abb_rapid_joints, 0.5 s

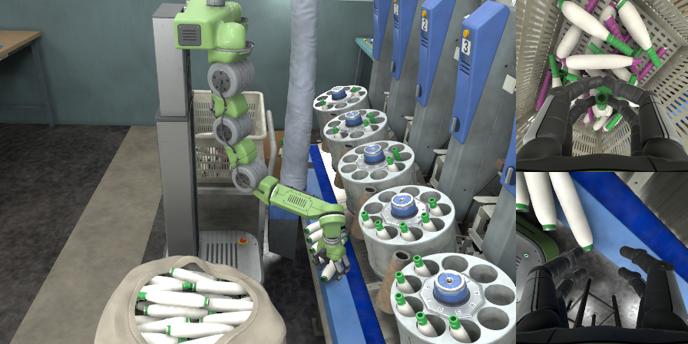R joints 35 2 11 75 42 -102 48, 427 -390 548, 14 11 -98, 62 -79 0, 52, tips 18 -34 146, 18 34 147, -18 34 147, -18 -34 147. L joints 96 16 36 40 142 115 -106, 31 703 661, 0 -1 -100, 89 46 -1, 0, tips 18 7 142, 18 -5 141, -18 -14 146, -18 15 146. Torso joints 581. Base. Camera 63 -1465 1566, 7 86 -50, 100 -7 3
T_ROB_R: MoveAbsJ [35.4,2.0,10.6,75.2,41.8,-102.3,47.6], vmax, fine, tool0;
T_ROB_R: g_MoveTo 51.9;
T_ROB_R: Set_thumb [18.4,-34.0,146.3];
T_ROB_R: Set_index [18.4,33.8,146.9];
T_ROB_R: Set_middle [-18.4,33.8,146.9];
T_ROB_R: Set_ring [-18.4,-33.9,146.8];
T_ROB_L: MoveAbsJ [95.6,16.5,36.4,40.1,141.9,114.7,-106.0], vmax, fine, tool0;
T_ROB_L: g_MoveTo 0.0;
T_ROB_L: Set_thumb [18.4,7.5,142.5];
T_ROB_L: Set_index [18.4,-4.7,141.3];
T_ROB_L: Set_middle [-18.4,-14.4,145.8];
T_ROB_L: Set_ring [-18.4,15.0,145.6];
Set_torso [581.1];
Set_base [0.0,0.0,0.0];

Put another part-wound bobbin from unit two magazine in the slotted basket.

T_ROB_R: MoveAbsJ [35.4,2.0,10.6,75.2,41.7,-102.2,47.5], vmax, fine, tool0;
T_ROB_R: g_MoveTo 52.0;
T_ROB_R: Set_thumb [18.4,-33.9,146.2];
T_ROB_R: Set_index [18.4,34.1,146.9];
T_ROB_R: Set_middle [-18.4,34.1,146.9];
T_ROB_R: Set_ring [-18.4,-34.2,146.9];
T_ROB_L: MoveAbsJ [96.5,27.3,22.0,33.3,149.5,99.0,-99.2], vmax, fine, tool0;
T_ROB_L: Set_thumb [18.4,-3.4,136.6];
T_ROB_L: Set_index [18.4,10.8,132.9];
T_ROB_L: Set_middle [-18.4,13.4,131.6];
T_ROB_L: Set_ring [-18.4,-12.4,131.5];
Set_base [-0.1,-0.1,0.0];
